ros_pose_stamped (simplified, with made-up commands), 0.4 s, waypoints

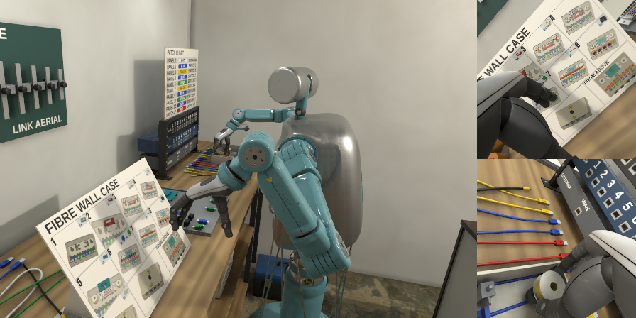R 508 -491 55, 1 0 -100, 74 67 0, 21, tips 14 22 124, 14 72 125, 6 45 62. L 271 541 199, 0 0 -100, -100 0 0, 96, tips 15 12 123, 21 -106 124, 4 -106 125. Base. Camera 79 1179 574, 18 -94 -30, -97 -22 8
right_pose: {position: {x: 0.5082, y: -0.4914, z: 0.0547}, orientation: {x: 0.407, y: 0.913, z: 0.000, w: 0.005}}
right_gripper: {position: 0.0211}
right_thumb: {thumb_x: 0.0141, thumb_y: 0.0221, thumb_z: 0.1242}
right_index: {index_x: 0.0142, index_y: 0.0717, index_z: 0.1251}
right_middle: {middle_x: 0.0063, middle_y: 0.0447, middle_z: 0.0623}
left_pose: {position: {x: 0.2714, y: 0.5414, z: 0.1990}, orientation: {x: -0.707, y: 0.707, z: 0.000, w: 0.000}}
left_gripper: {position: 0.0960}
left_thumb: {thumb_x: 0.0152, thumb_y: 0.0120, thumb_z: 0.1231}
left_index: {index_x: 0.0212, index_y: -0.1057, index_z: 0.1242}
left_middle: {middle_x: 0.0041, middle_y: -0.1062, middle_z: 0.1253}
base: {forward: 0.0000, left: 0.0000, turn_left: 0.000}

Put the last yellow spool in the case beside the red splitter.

right_pose: {position: {x: 0.5077, y: -0.4907, z: 0.0262}, orientation: {x: 0.408, y: 0.913, z: 0.002, w: 0.001}}
right_gripper: {position: 0.0057}
right_thumb: {thumb_x: 0.0162, thumb_y: 0.0417, thumb_z: 0.1193}
right_index: {index_x: 0.0172, index_y: 0.0517, index_z: 0.1202}
right_middle: {middle_x: 0.0063, middle_y: 0.0448, middle_z: 0.0622}
